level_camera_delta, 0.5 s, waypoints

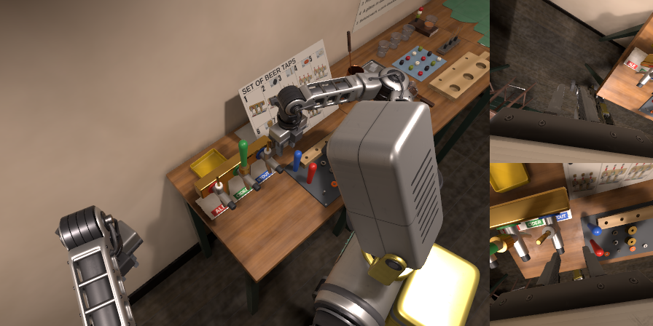R 106 845 637, 0 100 1, 76 -1 65, 43. L -266 699 215, 0 100 0, 59 0 81, 26. Base. Camera 1052, -2 82 57, 100 3 0

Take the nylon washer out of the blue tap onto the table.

R445516512500500501500 L500500500500500500500 B500500500
